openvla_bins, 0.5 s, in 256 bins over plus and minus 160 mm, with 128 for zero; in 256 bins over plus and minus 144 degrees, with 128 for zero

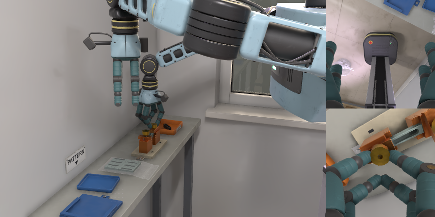R -49 53 1590, 0 95 30, -72 21 -66, 18, tips 19 -17 130, 19 17 131, -19 6 126, -19 -5 126. L -83 -37 968, 0 95 30, -8 -30 95, 112, tips 19 66 131, 19 -66 131, -19 -66 131, -19 66 131. Base. Camera 618, 1 -95 -30

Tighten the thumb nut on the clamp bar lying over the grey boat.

143 128 128 128 181 145 7 128 128 128 128 128 128 128 128 128 128 128 128 128 128 128 128 128 128 255 128 128 128 128 128 128 128 128 128 128 128 128 128 128 128
